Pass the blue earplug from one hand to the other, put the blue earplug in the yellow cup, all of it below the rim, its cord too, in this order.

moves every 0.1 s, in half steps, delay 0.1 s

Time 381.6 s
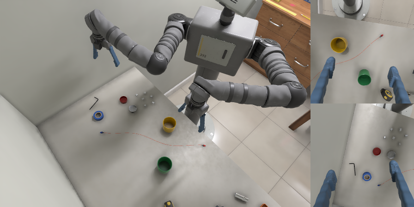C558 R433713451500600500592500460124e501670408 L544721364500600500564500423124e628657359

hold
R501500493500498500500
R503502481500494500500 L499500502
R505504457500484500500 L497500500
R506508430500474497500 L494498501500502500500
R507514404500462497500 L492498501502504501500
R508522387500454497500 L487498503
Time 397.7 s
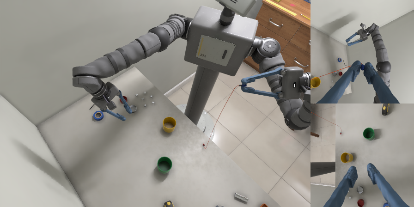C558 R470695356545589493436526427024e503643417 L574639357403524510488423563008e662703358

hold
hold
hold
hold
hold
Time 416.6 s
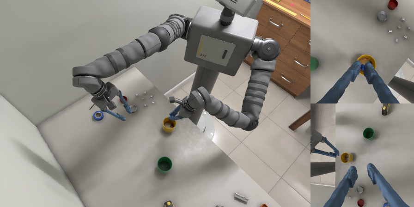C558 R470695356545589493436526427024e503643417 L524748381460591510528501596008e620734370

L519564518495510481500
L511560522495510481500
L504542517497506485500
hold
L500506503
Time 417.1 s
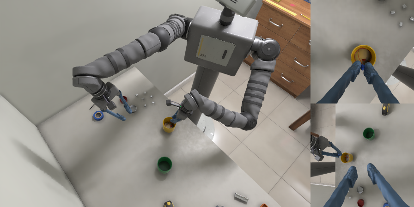C558 R470695356545589493436526427024e503643417 L528760384474596509534500594008e619735371

hold
hold
L500500500
hold
hold
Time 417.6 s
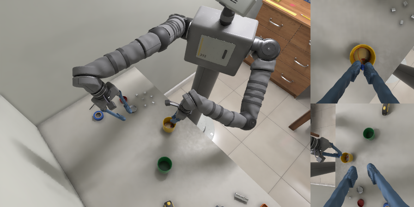C558 R470695356545589493436526427024e503643417 L528761385476597509535500594008e619735371

hold
hold
hold
hold
hold
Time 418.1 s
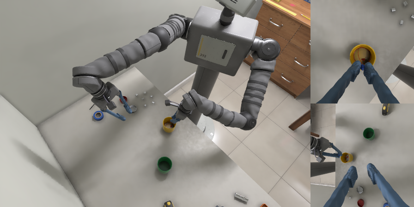C558 R470695356545589493436526427024e502643417 L528761385476597509534500594008e619735371

hold
hold
hold
L497508500
L493518502
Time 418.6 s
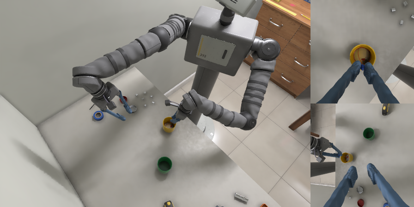C558 R470695356545589493436526427024e502643417 L528761385476597509534500594008e619735371

L488534505
L482546509
L480554509e489544538
L478558508
L481552507
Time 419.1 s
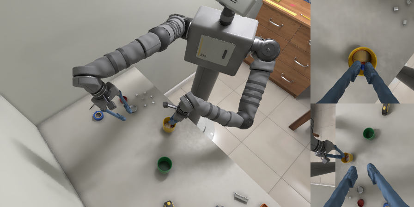C558 R470695356545589493436526427024e503643417 L525768386476597509535500594008e617740375

L485548506
L488542505
L489538504
L490534502
L493528502
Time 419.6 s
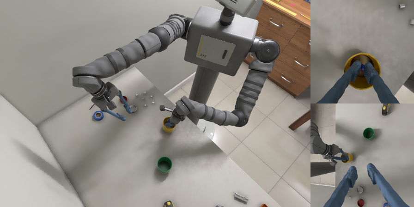C558 R470695356545589493436526427024e503643417 L522778387476597509535500594008e615746382

L496518502
hold
hold
hold
L500500500500500500510
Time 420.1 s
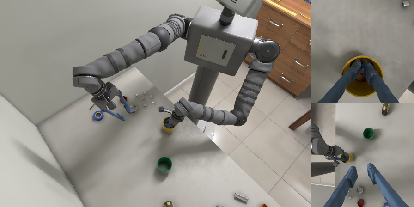C558 R470695356545589493436526427024e503643417 L521782387476597509535500594008e615748384

L500500500500500500507
hold
hold
L500498500
L501490498
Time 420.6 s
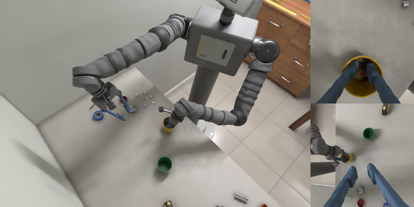C558 R470695356545589493436526427024e502643417 L521782387476597509535500594016e615748384

L504478498e499494494
L508460496
L511442496
L511426496
L507414498500500500540
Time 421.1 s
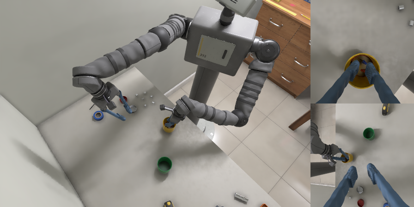C558 R470695356545589493436526427024e502643417 L522775387475597509534500594015e615745381

L499398502500500500540
L492386504501500498540e473414451
L488388505501500498540
L488402505501500498536
L489428504
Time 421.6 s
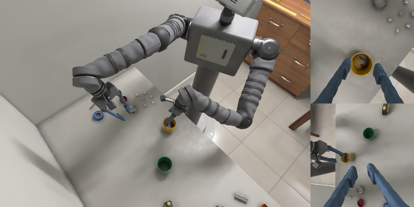C558 R470695356545589493436526427024e502643417 L521753387475597508534501594061e612730371

L493452502
L496474502
hold
hold
hold
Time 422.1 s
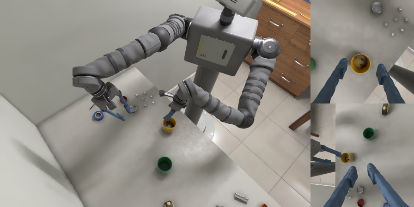C558 R470695356545589493436526427024e502643417 L520745388476597509534500594069e608720367

hold
L500500500
hold
hold
hold
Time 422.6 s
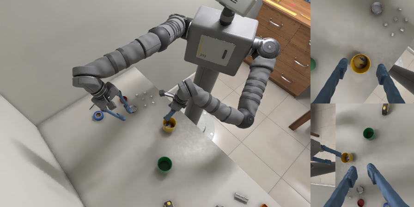C558 R470695356545589493436526427024e502643417 L520745388476597509534500594069e608720367

hold
hold
hold
hold
hold
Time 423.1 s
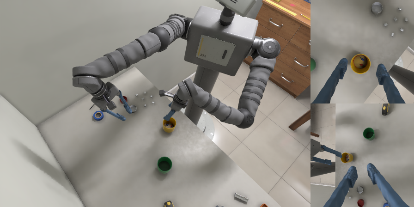C558 R470695356545589493436526427024e502643417 L520745388476597509534500594069e608720367

hold
hold
hold
hold
hold
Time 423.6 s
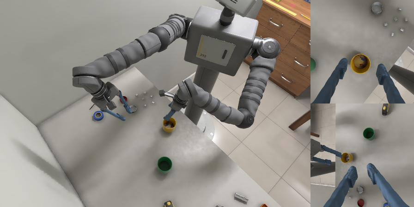C558 R470695356545589493436526427024e502643417 L520745388476597509534500594069e609720367

hold
hold
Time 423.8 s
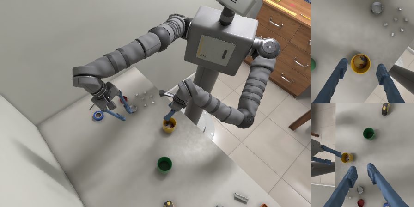C558 R470695356545589493436526427024e502643417 L520745388476597509534500594069e609720367

hold
hold
hold
hold
hold
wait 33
done
